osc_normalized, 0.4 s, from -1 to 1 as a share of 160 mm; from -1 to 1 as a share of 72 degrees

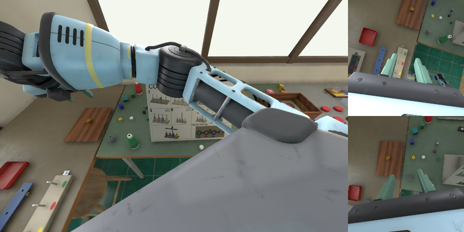R 583 88 1101, 49 -9 -87, -18 -98 0, 52. L 415 345 1124, 46 -21 -86, -43 -90 0, 42. Base. Head -30 50. Camera 152 -38 1364, 56 -32 -77, -50 -87 0

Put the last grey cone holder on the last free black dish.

[-0.004, 0.024, -0.503, 0.000, 0.000, 0.006, 0.05, 0.000, 0.000, 0.000, 0.000, 0.000, 0.000, 0.23, 0.000, 0.000, 0.000, 0.000, 0.000]
